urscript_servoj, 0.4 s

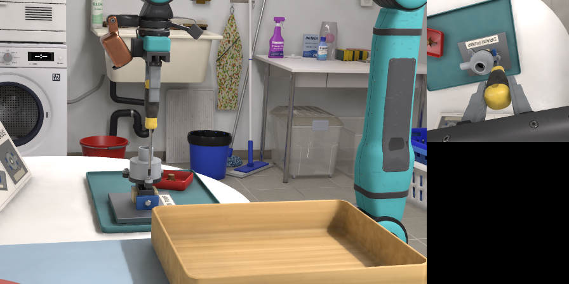R joints -1 -6 104 0 82 2, 596 8 984, 0 -1 -100, 1 100 -1, 31. Camera 874 1430 1217, -27 -94 -22, -96 27 5
servoj([-0.0181, -0.1049, 1.8066, -0.0055, 1.4346, 0.0290])
rq_move(183)

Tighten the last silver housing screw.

servoj([-0.0085, -0.1012, 1.8031, 0.0042, 1.4390, -1.0119])
rq_move(202)
